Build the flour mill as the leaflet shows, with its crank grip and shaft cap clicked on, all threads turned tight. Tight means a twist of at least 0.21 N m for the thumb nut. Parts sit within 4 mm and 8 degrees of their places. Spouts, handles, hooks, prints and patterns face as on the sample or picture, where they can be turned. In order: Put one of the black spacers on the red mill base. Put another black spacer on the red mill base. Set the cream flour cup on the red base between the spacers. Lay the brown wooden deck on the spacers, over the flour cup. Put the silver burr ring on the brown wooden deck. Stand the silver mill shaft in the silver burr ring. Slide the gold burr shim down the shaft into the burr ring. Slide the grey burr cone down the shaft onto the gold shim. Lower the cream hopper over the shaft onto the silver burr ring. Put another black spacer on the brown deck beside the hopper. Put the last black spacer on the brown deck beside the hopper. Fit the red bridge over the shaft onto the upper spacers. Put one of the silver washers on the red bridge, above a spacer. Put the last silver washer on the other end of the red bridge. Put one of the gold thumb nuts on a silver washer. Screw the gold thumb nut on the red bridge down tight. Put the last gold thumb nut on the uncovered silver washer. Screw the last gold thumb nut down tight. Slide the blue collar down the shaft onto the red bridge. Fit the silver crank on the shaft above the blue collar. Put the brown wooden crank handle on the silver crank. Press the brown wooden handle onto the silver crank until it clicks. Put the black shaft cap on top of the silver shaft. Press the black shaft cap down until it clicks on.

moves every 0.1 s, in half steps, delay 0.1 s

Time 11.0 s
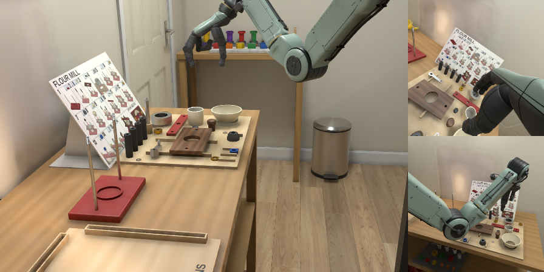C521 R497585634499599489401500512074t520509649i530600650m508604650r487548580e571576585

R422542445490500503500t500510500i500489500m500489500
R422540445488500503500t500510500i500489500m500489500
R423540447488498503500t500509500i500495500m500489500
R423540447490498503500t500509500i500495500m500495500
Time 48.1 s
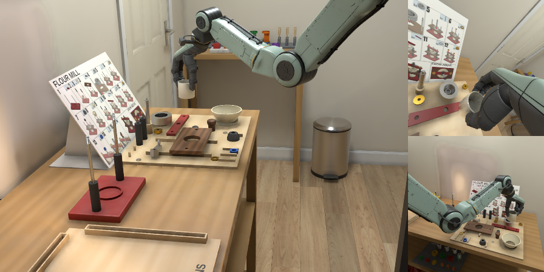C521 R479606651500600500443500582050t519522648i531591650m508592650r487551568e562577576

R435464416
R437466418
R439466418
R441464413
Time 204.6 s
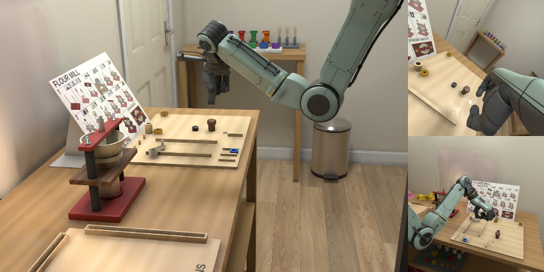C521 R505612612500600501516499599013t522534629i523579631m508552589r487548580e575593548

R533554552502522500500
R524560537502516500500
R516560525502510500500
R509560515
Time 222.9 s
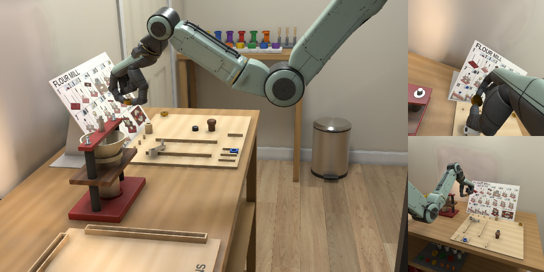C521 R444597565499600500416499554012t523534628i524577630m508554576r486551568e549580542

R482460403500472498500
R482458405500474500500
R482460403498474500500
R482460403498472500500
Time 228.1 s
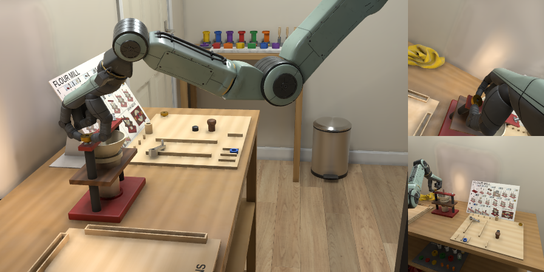C521 R432598497500600500409500542012t524534628i524577631m508554576r486552567e539570512

R502500502502538500500
R500500500502538498500
R500502500500534498500t500507497i501492497
R500500500500520500500t500506497
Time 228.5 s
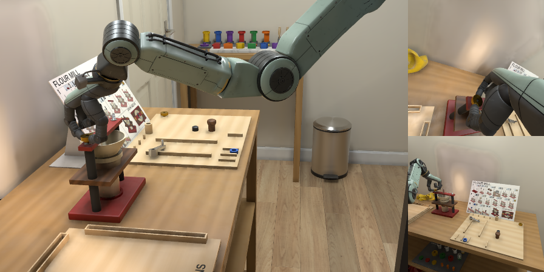C521 R432598497501600500425500566012t524534628i524577631m508554576r486552567e536565508

Rt500507497
Rt500506497
Rt500503499i500496499m500501499
Rm500500499
R502500500t500501500i500498500m500499500
R504498496t500500499i501500500m500499501
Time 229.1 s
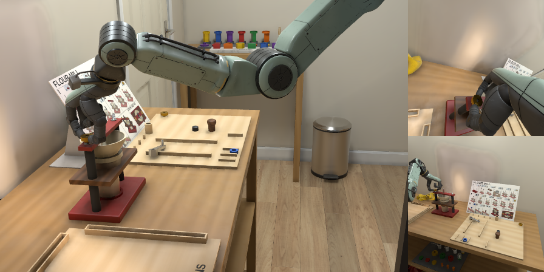C521 R432598497500600500429500570013t524534629i523578631m508554575r486552567e535564506

R504496494t500499499i500500499
R506494494i500500499
R508492494500488500500t500498500
R508490494500476500500t500497500i500501499
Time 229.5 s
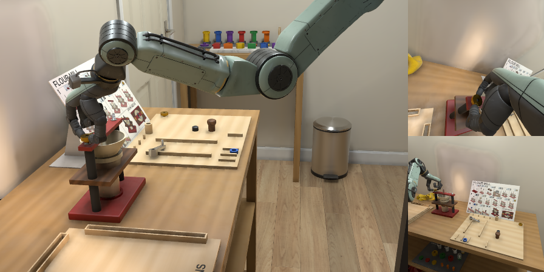C521 R433597497500600500429500570015t524533628i523581631m508553576r486552567e535564506

R508490494500470502500t500493500i500504498m500500504r500498504
R510490495500468502500t499491502i500507498m500500507r500497507
R510492495500468500500t496490507i498510503m500499509r500498509
R506494498500470500500t495490512i497510508m500500507r500499507
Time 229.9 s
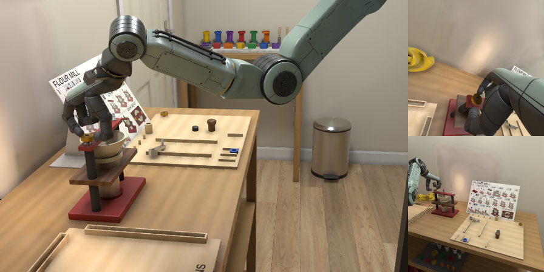C521 R434595495500600500416500554025t523526628i523587630m508553580r487550571e539568508

R506494502498470500500t497490515i497509514m500500506r500500505
R506496502498470500500t499492512i499505514
R508494502500470500500t502493508r500500502
R508494502500470500500i500503504
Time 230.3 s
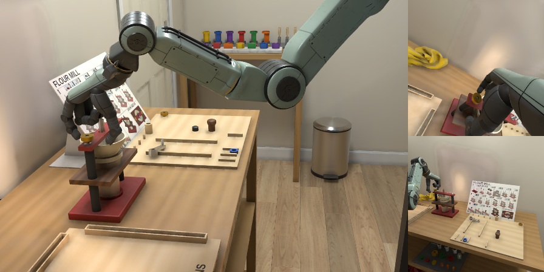C521 R436594495500600500406500533045t519513645i519601646m508553589r487549579e541572512

R504496504500470500500t502498501
R502498504500472500500i500502501
R500500504498484500500t499499500
hold
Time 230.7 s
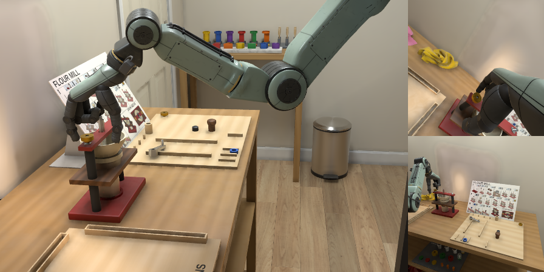C521 R437593496500600501401500511050t521509649i519604650m508553589r487549580e542574516

Rt498500500
hold
hold
hold
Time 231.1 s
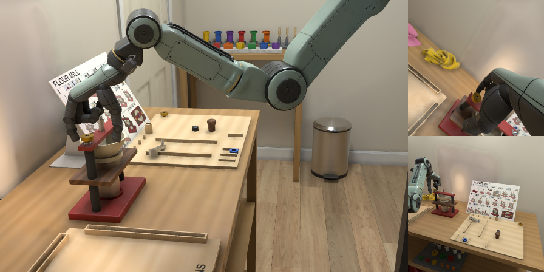C521 R437593496500600500400500509050t519509649i519603650m508553589r487549580e542574516

hold
hold
R523500517
R544500531
R548500523
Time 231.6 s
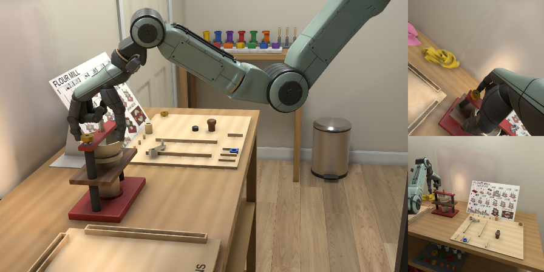C521 R440593498499600500400499509052t519509649i519606650m508553589r487549580e544575517

R544500503
R533500478i501494500
R520500459i501494500
R499502452i502496501
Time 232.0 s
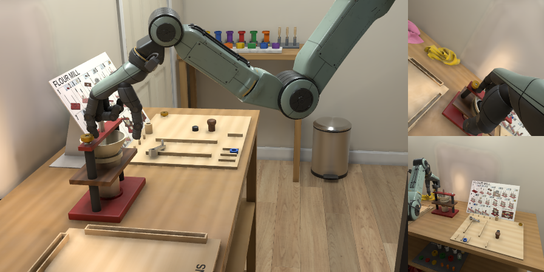C521 R448593498499600500400499510050t519509649i517603649m508553589r487549580e550580518

R481500453i503500501
R466502472i502504501
R460502496i501505500
R467500522i499504500
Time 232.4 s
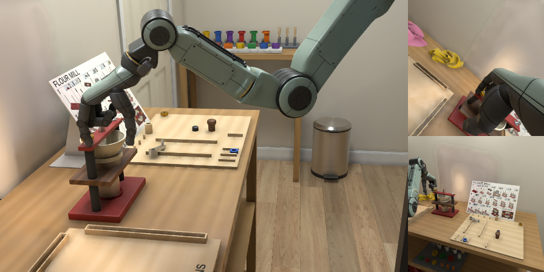C521 R444594490500600500400500509048t519509649i521599651m508553589r487549580e548578514

R482496539
R501498550i497505499
R517498555i497500499
R534500534i497493499
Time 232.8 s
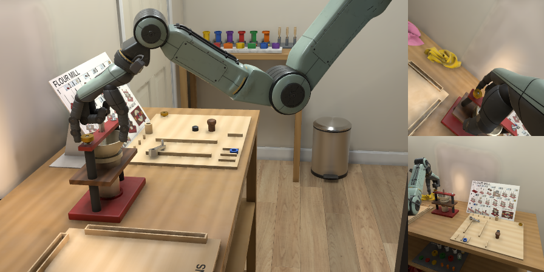C521 R441593497500600500400500508054t519509649i521612650m508553589r487549580e545576517

R540498506i498491500
R533498476i499494500
R517500457
R499504454i501500501
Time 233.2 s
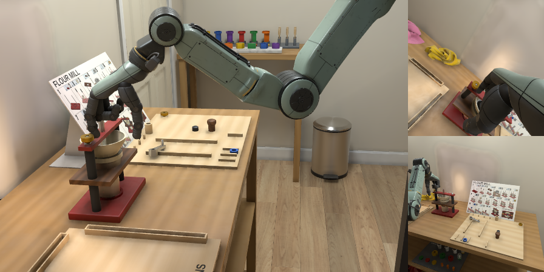C521 R448593498499600500400499509049t519509649i518601649m508553589r487549580e550580518

R481502459i501503501
R466502476i502505500
R460500496i501507500
R465500522i501509500
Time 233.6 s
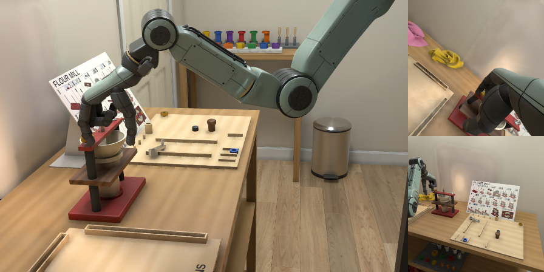C521 R444593490500600500400500509047t519509649i520598650m508553589r487549580e548578514

R479500541500500500500i499509500
R499500552i498506499
R517500553
R534500532i497494500
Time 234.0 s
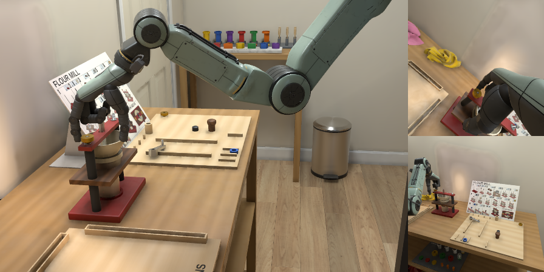C521 R441593498500600500400500508055t519509649i521613649m508553589r487549580e545576517

R538498506i498492501
R530498474i499494500
R518500459i501495500
R499502454
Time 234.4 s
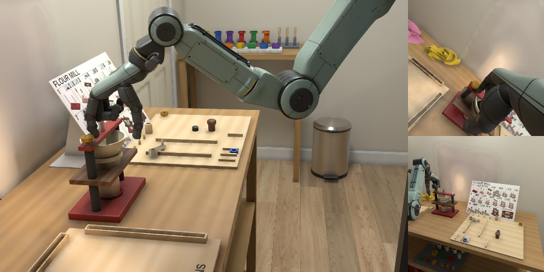C521 R448593498499600500400499510050t519509649i517603650m508553589r487549580e550580518

R479502455
R466502474i502504501
R462500496i501506501
R467500524i500507500
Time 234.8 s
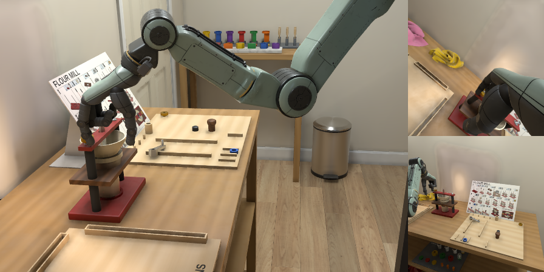C521 R444593490500600500400500509048t519509649i520598650m508553589r487549580e548577514

R476500540i500507500
R488500535i498506499
hold
Ri497497500
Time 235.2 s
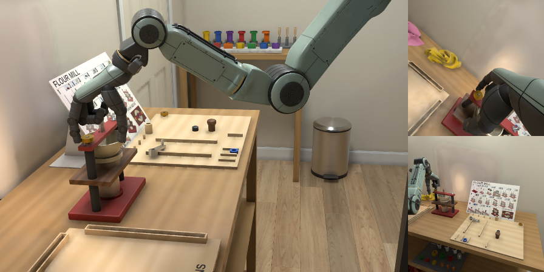C521 R440593495500600500400500508053t519509649i521609650m508553589r487549580e544575516

Ri498495500
Ri498494500
R502500500i499493500
Ri499492500
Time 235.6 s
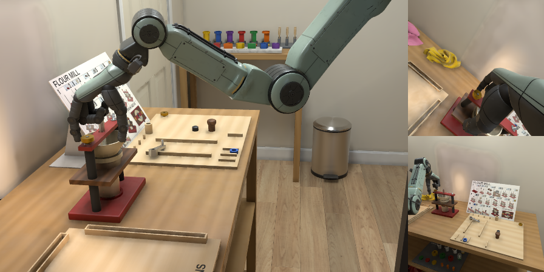C521 R440593496500600500400500508053t519509649i519609649m508553589r487549580e544576516

Ri500492500
Ri500491500
Ri500490501
Ri500489501
Ri501489501
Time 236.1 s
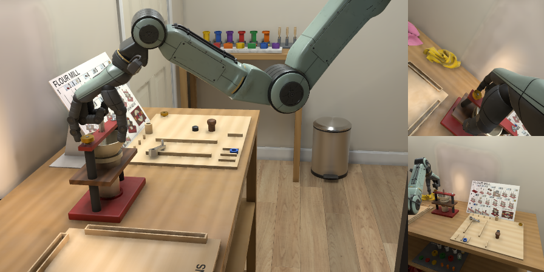C521 R439593496500600500400500509052t519509649i518607650m508553589r487549580e544575516

Ri501488500
R508500504
R515500517i501487500
R526498530
R539498522i501485500
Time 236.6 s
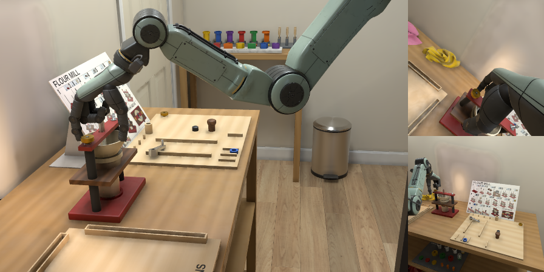C521 R440593498500600500400500509052t519509649i519607649m508553589r487549580e545576517

R544498503
R535500476
R518500461i500502501
R497502456i500509501
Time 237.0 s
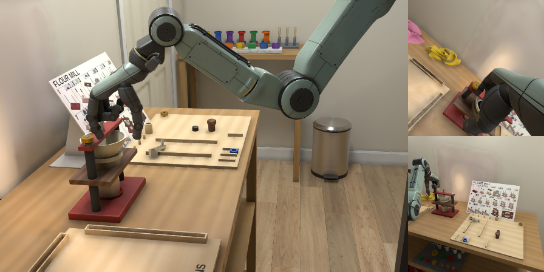C521 R448593497499600500400499509045t519509649i520593650m508553589r487549580e550580518

R482500463i500509500
R471500482
R466498500i499505499
R469500522i499506500
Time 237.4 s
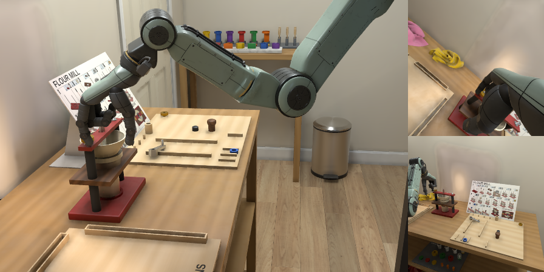C521 R444593490500600500400500508048t519509649i520599650m508553589r487549580e547577514

R476500540i498507500
R488500537i497507500
hold
Ri498498500
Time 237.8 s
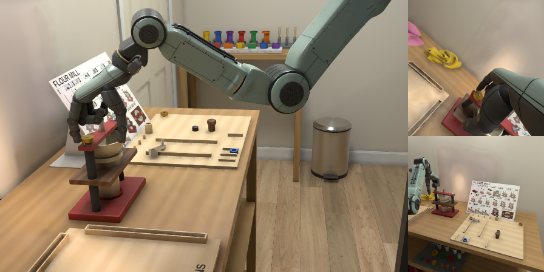C521 R439593495500600500400500508053t519509649i520609650m508553589r487549580e544575516

Ri499496500
R502500498i499494500
Ri500493500
Ri500493500
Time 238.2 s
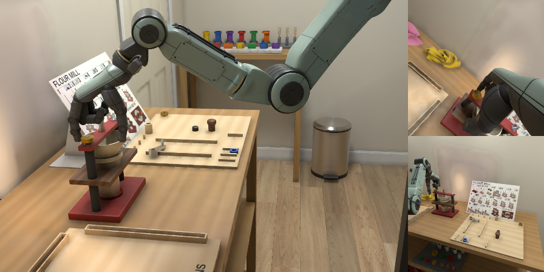C521 R439593496500600500400500509053t519509649i518609650m508553589r487549580e544575516

Ri501492500
Ri501492500
Ri501491500
Ri501490500
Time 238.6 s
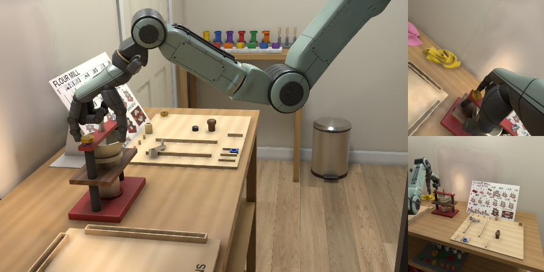C521 R439593496500600500400500509052t519509649i519608649m508553589r487549580e544575516

Ri501490500
Ri501489501
R508498504i501489501
R517498517i501488501
R526500530i501487500
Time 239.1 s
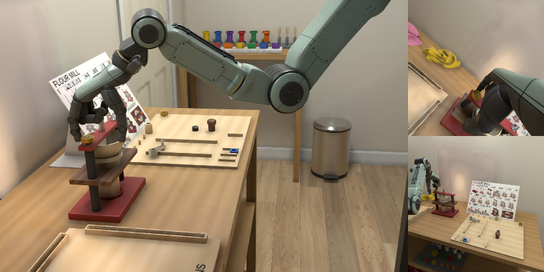C521 R440593496500600500400500509053t519509649i519608650m508553589r487549580e544575516

R538500524i501485500
R544498503
R537498476i502491500
R520500461i500501500
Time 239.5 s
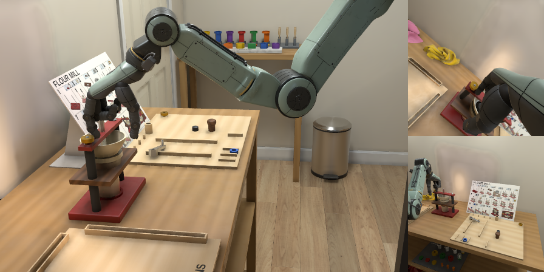C521 R447593499499600500400499509046t519509649i520594650m508553589r487549580e549579519

R499504458i499508500
R482502463i499509500
R471500480
R466498502i500505500
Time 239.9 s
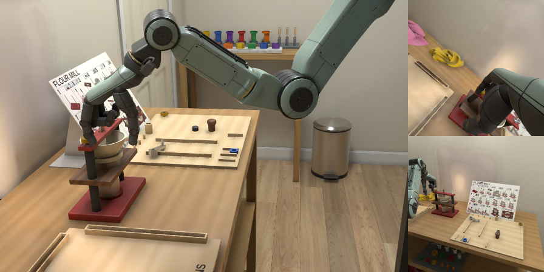C521 R446593490500600500400500509048t519509649i520599650m508553589r487549580e549578515

R469498524i499506500
R479498541i499507500
R497500552i497508500
R511500555
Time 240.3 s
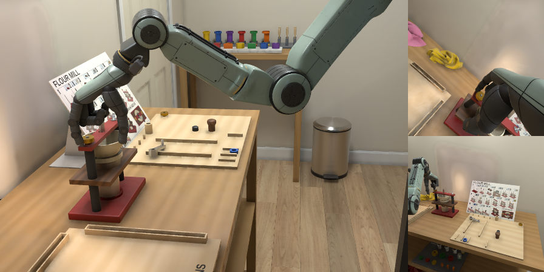C521 R440593494500600500400500507053t519509649i522608650m508553589r487549580e545576515

R502500534i496496500
R480498507i498493500
R475498480i501496500
R482502469i502497500
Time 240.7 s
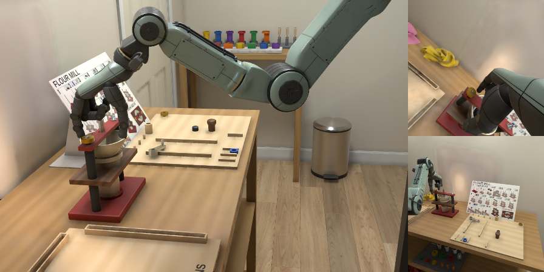C521 R439593500500600500400500509051t519509649i518606650m508553589r487549580e544576518

R491502481
hold
hold
hold
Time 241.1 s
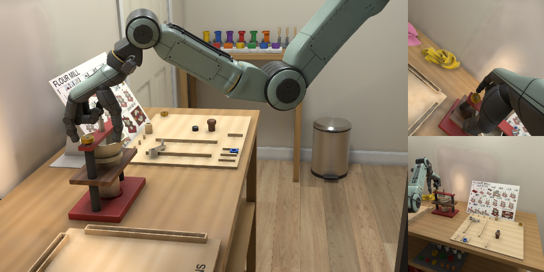C521 R437593496500600500400500509051t519509649i520604650m508553589r487549580e542574516

R500500498
hold
hold
hold
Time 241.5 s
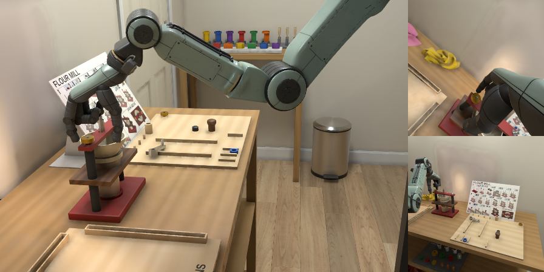C521 R437593496500600500400500509051t519509649i520604650m508553589r487549580e542574516

hold
R500500502
hold
hold
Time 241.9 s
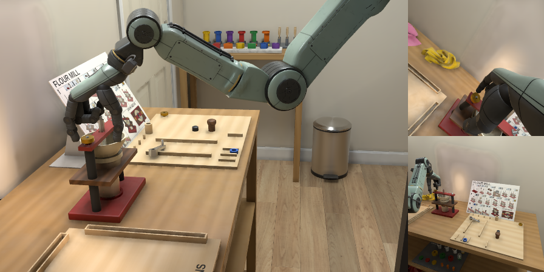C521 R437593496500600500400500509051t519509649i520604650m508553589r487549580e542574516

hold
R502498500
hold
hold
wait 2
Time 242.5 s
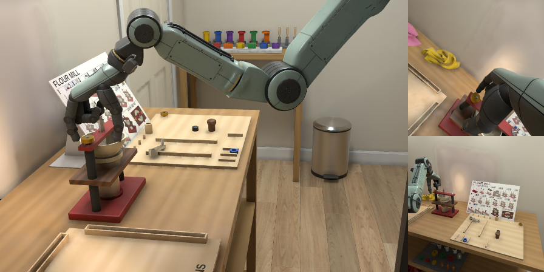C521 R437593496500600500400500509051t519509649i520604650m508553589r487549580e543574516

hold
R500500500
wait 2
R521500517
R542500529
R547500521
R544500503i500495501
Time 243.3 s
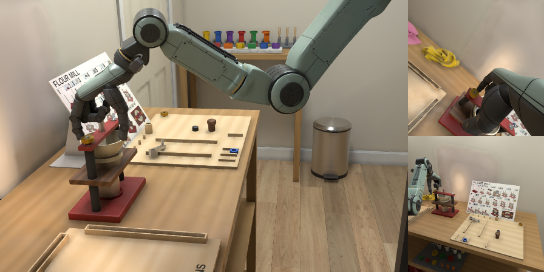C521 R441593499499600500400499509053t519509649i519608649m508553589r487549580e546577518

R533500478i500494501
R519500457i501494501
R505502444i502497500
R488500441
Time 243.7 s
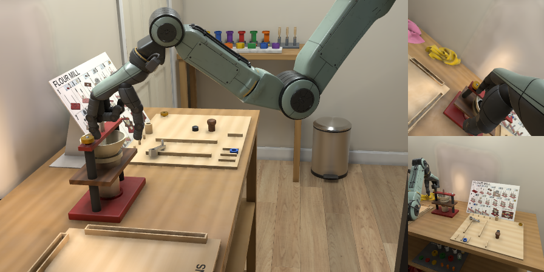C521 R449593497500600500400500510049t519509649i518601650m508553589r487549580e551580517

R464500466i501502500
R444498499i500503500
R450498531
R465500550
